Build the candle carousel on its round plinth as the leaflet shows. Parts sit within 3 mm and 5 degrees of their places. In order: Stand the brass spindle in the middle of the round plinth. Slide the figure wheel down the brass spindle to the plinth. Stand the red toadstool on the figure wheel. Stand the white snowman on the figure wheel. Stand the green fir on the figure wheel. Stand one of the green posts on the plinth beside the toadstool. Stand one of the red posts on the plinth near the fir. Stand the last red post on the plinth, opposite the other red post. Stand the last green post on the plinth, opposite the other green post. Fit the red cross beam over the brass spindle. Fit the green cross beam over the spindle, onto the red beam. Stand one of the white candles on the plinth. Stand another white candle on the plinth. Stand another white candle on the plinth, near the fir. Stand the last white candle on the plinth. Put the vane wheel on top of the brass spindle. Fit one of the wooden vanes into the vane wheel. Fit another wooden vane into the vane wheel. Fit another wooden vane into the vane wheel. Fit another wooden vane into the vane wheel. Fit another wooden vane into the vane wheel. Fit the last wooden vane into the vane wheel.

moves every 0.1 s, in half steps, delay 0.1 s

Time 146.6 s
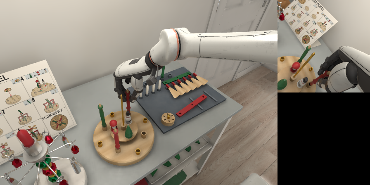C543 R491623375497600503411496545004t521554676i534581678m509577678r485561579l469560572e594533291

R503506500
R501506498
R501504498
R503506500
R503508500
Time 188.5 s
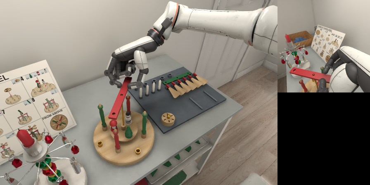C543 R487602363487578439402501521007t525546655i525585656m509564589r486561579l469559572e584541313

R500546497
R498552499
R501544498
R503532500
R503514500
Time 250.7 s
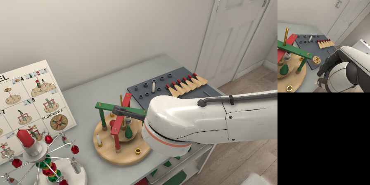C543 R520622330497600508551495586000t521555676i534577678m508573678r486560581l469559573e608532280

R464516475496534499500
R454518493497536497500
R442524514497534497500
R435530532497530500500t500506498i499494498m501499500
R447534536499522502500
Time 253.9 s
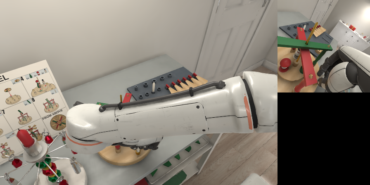C543 R499636332501600506579495561000t521555676i534578678m508572677r485560583l469558575e571539286

R503510500
R501514498t501504499
R501514498m500498499
Rt501505498r500500499
R502504501t501506498i499495499r500501498l501500499
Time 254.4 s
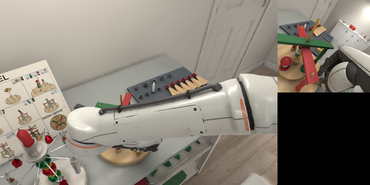C543 R499638332501600506579495560000t521555676i534577678m508572677r485560583l469558575e570539286

hold
Rl500501499
Rt500504499i499497499
Rt500501500i499499500m500499500l500500501
Rt500499500i500501500m500501500r500500501
Rt500499500i500502500m500502500
Rt500498500i500502500m500503500
Rt500497500i500503500m500504501
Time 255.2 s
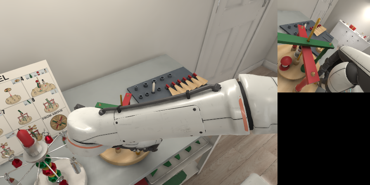C543 R499638332501600506579495561001t521554676i535579679m508573677r486560582l469559575e570539287

Rt500494500i500508500m500509501r500499501l501499501
Rt500494500i500508499m500514501r500499503l501497504
Rt500496500i499505499r500496505l500499504
Rm501505500r500496505l500500505
Ri499499500r500497505l500501504
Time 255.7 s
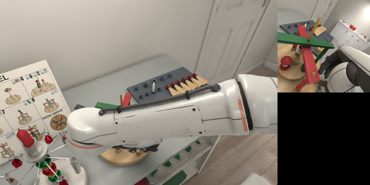C543 R499638332501600506579495561018t521547676i534587678m508586678r486559585l469556578e570539287

Ri500499500r500500503
Rm500499500r500500503l501500502
Rr500500502
Rr500500502l501499501
R503496500t500497500i500503500m500503500r500501502l500499501
R503476500
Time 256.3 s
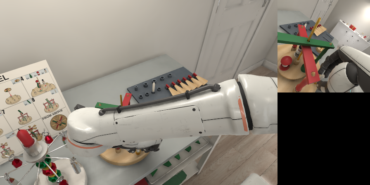C543 R499638332501600506579495561018t521547676i534586678m509586678r486556592l470557583e570539287

R503452500l501499501
R503430500r500501501l501499501
R502416501
R500408500
R503412503
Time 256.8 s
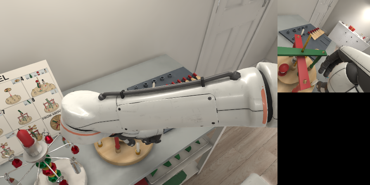C543 R499621332501600506579496561023t521544676i534589678m509589678r486557594l470555585e575537286

R507426519501492498500
R512444539500482500500
R516464555500472500500
R519476568500466500500
R520484573502464501500
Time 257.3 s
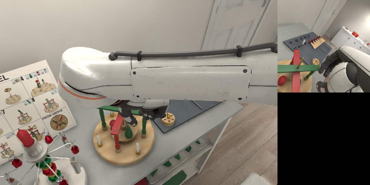C543 R501606341500600506568496573023t521544676i534589678m509589678r486557594l470555585e584535286

R521492575502464501500
R521496575502462501500
R521498575503462503500
R522500573503464503500
R522504573503464503500
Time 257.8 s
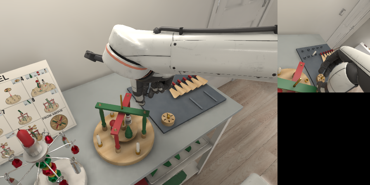C543 R506605362498600505539496592023t521544676i534589678m509589678r486557594l470555585e595533285

R520508573503464503500
R520510573503464503500
R521512575503464503500
R521514575503464503500
R521518572503464503500
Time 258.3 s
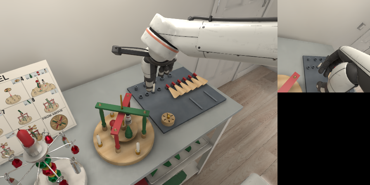C543 R511607382496600504505497600023t521544676i534589678m509589678r486557594l470555585e599533285

R521522572503464503500
R521524575503464503500
R520526576502464504500
R521532575500464503500
R521538572503466503500
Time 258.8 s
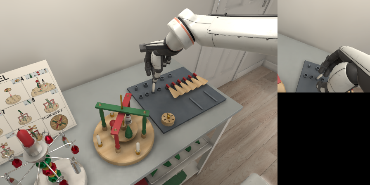C543 R516614402494600501470497595023t521544676i534589678m509589678r486557594l470555585e596533292

R521550572503468503500
R519562565502470504500
R513560547502480504500
R508552525503490503500
R505530507
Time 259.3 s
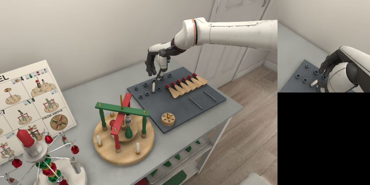C543 R520629418493600500446496584023t521544676i534589678m509589678r486557594l470555585e592537305

R503510500502500501500
hold
hold
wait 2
R500500497
hold
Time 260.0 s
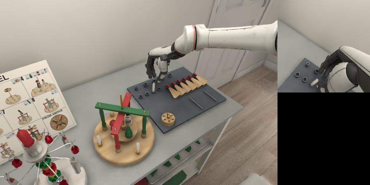C543 R520631419493600501446495584023t521544676i534589678m509589678r486557594l470555585e592537306

R500498497
hold
hold
hold
R501514498
R501530498
